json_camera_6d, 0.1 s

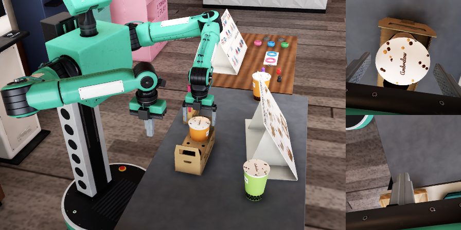R -75 57 1248, 4 84 55, 95 14 -29, 0. L 113 23 1581, 4 84 54, 95 14 -29, 110. Base. Camera 1028, -5 -84 -54
{"right": {"position": [-0.075, 0.057, 1.248], "rotation": [0.316, -0.532, 0.786, 0.948, 0.140, -0.287], "gripper": 0.000}, "left": {"position": [0.113, 0.023, 1.581], "rotation": [0.324, -0.524, 0.788, 0.945, 0.144, -0.293], "gripper": 0.110}, "base": [0.000, 0.000, 0.000]}

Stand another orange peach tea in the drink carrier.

{"right": {"position": [-0.076, 0.056, 1.248], "rotation": [0.316, -0.531, 0.786, 0.948, 0.139, -0.287], "gripper": 0.000}, "left": {"position": [0.121, -0.022, 1.567], "rotation": [0.324, -0.524, 0.788, 0.945, 0.146, -0.291], "gripper": 0.110}, "base": [0.000, 0.000, 0.000]}
